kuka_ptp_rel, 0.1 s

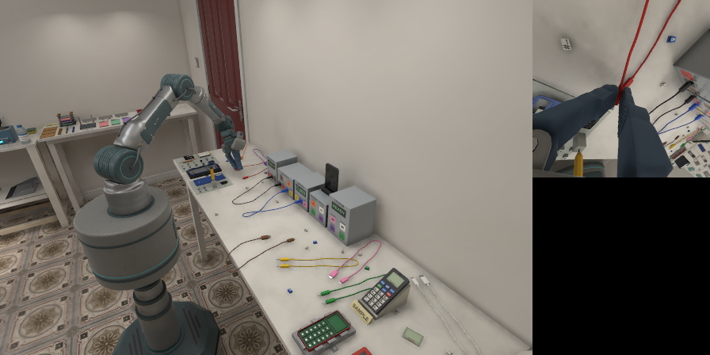R joints -32 55 82 -28 55 -154, 597 247 56, 9 -39 -92, 41 -82 39, 7. Torso joints 224. Base. Camera 33 -1132 776, 41 78 -47, 87 -49 -5

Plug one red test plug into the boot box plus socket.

PTP_REL {A1 0.43, A2 -0.10, A3 -3.52, A4 0.81, A5 3.12, A6 -2.19}
GRIP(6.8)
